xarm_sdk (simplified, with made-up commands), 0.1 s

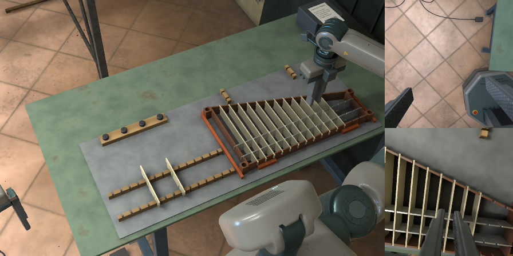R 442 -597 89, 0 0 -100, -21 -98 0, 16. L 505 363 239, 0 0 -100, 0 -100 0, 128. Base. Camera -139 324 1257, 49 -38 -79, -61 -79 0
right.set_servo_cartesian([441.8, -596.5, 89.0, 179.9, -0.1, -12.0])
right.set_gripper_position(105)
left.set_servo_cartesian([504.9, 363.3, 238.6, -180.0, 0.1, 0.0])
left.set_gripper_position(850)
base.move(0.0, 0.0, 0.0)

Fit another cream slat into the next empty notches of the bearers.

right.set_servo_cartesian([457.2, -522.0, 91.8, 180.2, 0.2, -11.9])
left.set_servo_cartesian([504.9, 363.2, 238.6, -180.0, 0.2, 0.0])
base.move(0.1, 0.0, 0.0)
